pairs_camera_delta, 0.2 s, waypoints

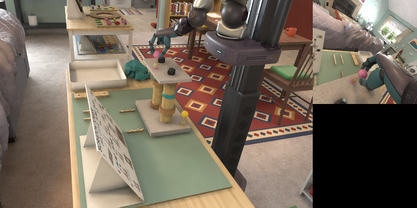R 4 -230 1172, -26 77 58, -85 -46 23, 25, tips 14 26 124, 25 65 125, 6 67 125, -10 43 56, -22 42 51. Base. Camera 773, 8 -86 -51

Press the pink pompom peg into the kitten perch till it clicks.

position x=+0 y=+4 z=+3 rotation rx=+0.0 ry=+0.1 rz=-0.2 grip=-15 thumb thumb_x=+4 thumb_y=+29 thumb_z=-10 index index_x=-4 index_y=-16 index_z=-5 middle middle_x=-1 middle_y=-13 middle_z=-5 ring ring_x=+0 ring_y=+0 ring_z=+0 little little_x=+0 little_y=+0 little_z=+0 | base forward=+0 left=+0 turn_left=+0.0
